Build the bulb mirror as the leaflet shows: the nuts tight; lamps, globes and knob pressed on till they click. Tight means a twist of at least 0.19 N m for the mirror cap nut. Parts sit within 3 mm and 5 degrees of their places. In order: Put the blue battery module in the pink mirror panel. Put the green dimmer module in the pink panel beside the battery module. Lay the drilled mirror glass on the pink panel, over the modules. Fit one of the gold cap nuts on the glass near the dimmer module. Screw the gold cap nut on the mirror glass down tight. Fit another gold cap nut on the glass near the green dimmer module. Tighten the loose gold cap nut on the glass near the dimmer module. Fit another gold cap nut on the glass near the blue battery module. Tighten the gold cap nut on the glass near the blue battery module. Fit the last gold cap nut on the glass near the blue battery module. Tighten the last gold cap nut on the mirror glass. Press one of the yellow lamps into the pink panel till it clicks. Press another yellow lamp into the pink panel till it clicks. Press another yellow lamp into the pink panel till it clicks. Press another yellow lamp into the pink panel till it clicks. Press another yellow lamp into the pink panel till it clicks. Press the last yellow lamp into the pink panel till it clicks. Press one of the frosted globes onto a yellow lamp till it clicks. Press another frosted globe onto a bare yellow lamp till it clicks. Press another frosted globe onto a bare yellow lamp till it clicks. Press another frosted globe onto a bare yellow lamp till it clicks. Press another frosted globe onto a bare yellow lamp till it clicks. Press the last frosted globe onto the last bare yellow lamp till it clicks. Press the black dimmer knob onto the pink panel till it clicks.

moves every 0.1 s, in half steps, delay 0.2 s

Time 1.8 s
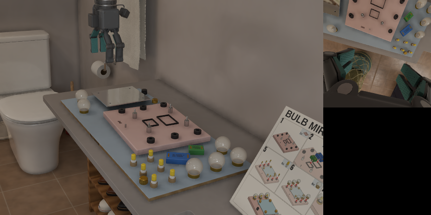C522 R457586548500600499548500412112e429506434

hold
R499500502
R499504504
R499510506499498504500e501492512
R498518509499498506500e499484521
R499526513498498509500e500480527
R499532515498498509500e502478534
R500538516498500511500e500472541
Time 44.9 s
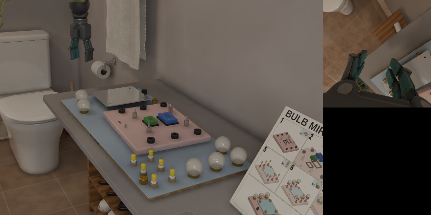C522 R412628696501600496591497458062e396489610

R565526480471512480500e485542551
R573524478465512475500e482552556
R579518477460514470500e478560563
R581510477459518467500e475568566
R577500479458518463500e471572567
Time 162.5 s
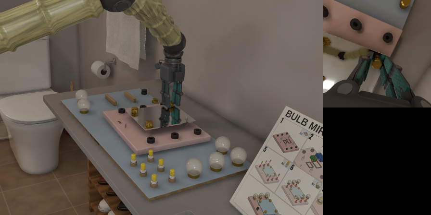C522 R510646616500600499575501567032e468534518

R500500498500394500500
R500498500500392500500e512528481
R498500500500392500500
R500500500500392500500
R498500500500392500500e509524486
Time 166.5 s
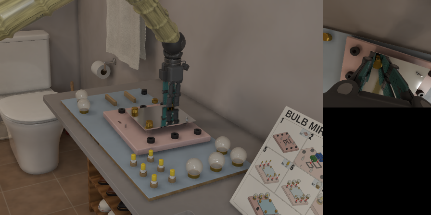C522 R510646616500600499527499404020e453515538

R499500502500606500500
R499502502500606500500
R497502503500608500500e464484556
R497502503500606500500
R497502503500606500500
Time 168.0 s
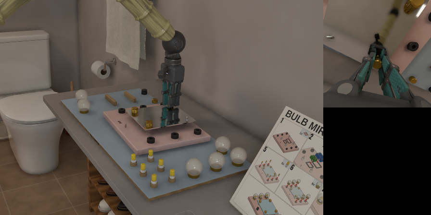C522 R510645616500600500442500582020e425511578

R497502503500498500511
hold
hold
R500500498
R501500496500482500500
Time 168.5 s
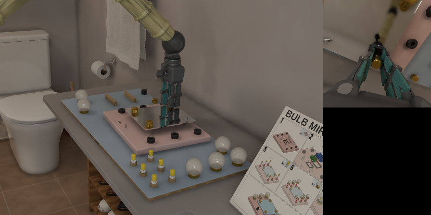C522 R510646616500600499442501582032e425511578

R500500498500440500500
R500500498500404500500e538488446
R500498500500390500500
R500498500500388500500
R499498502500388500500e545500438
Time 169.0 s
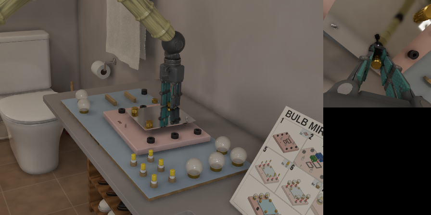C522 R510646616500600499410501544032e432509569

R499498502500388500500
R500498500500388502500
R500500500500388502500
R500500500500388500500e545514438
R500498500500388500500
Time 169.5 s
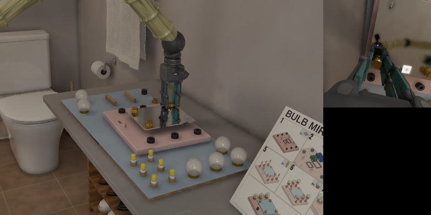C522 R510646616500600499412499453032e441509556

R500498500500388500500
R498500500500388500500e540524443
R498500499500388500500
R500498500500388502500
R500500500500388502500
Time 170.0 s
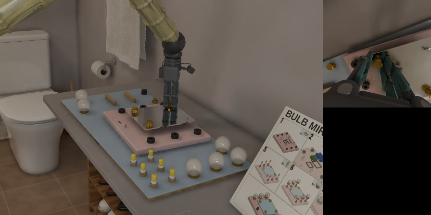C522 R510646616500600499506499400032e453515538

R500500502500386500500e534536451
R498500500500386500500
R500498500500388500500
R500500500500388500500e528536461
R498500500500388500500
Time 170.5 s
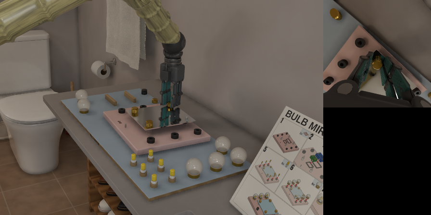C522 R510646616500600499585499447032e460523528

R500500498500388500500
R500500500500390500500e519534469
R498498500500390500500
R498500500500392502500
R498498500500392500500e515532478
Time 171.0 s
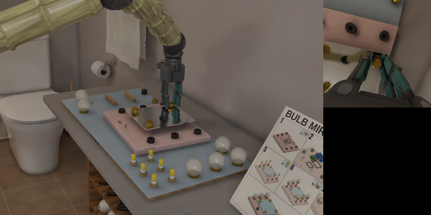C522 R510646616500600499583500555032e467533518

R500500500500392500500
R500500500500392500500
R500500500500392500500e512530483
R498500500500392500500
R500500500500398500500
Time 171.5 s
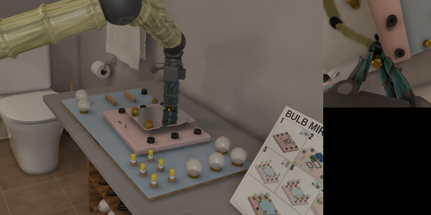C522 R510646616500600499499501600032e471541512

R498500500500434500500
R499498502500474500500
hold
hold
R500500500500500500482
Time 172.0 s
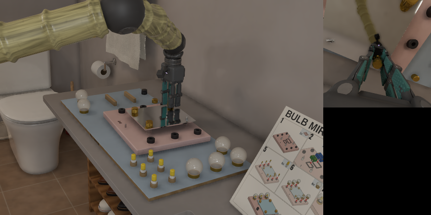C522 R510646616500600499442501582032e472544511

hold
hold
hold
R500498500500506500500
R500498500500540500491e489472515
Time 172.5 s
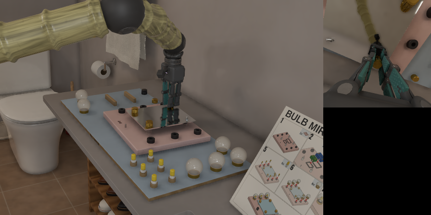C522 R510646616500600499442501581021e472544511

R500498500500582500500
R500498498500604500500
R500498498500608500500
R500498500500608500500e485466522
R500498500498608499500
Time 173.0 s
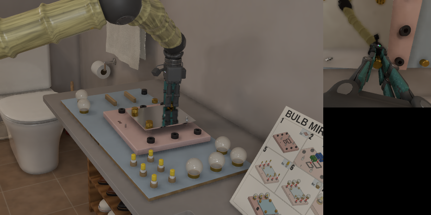C522 R510646616499600500498500600020e469536515

R500498500498610500500e484470527
R500498500498612500500
R500498500498612500500
R499498502498612500500e478466536
R499498502498614500500
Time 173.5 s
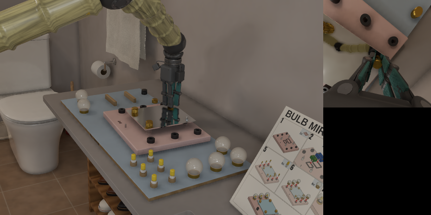C522 R510646616500600500584500555020e464527523

R499500502500614500500
R499500502498612500500e469468544
R499500502498612500500
R499500502498614500500
R499500502500612500500e465470552
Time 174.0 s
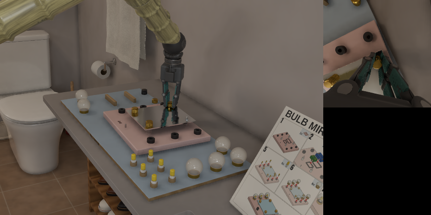C522 R510646616500600500589500454020e457518533

R499500502500612498500
R499500502498612500500e464476554
R499500502498614500500
R497500503498612500500
R497500503498612499500e457486560
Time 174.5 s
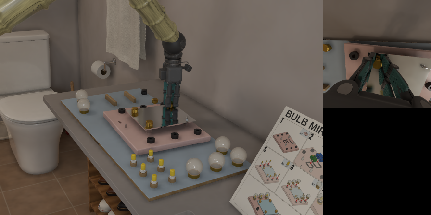C522 R510646616500600500515500401020e449512545

R497500503498614500500
R497500503498612500500
R497502503498612500500
R497502503498612500500
R497502503498612500500
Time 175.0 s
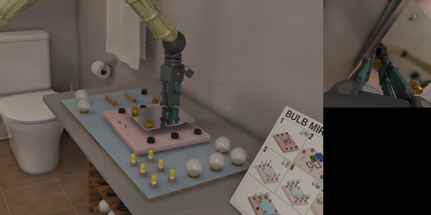C522 R510646616500600500422500437020e438509560

R497502503498612500500e457508562
R497502503498612500500
R497502503500614500500
R497502503498612500500
R497502503498582500500
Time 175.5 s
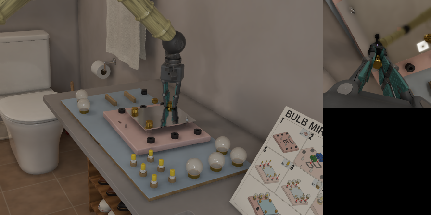C522 R510646616500600500411500546020e424511579

R497502503500538500500
R497502503500510500500
hold
R497502503500498500512
hold
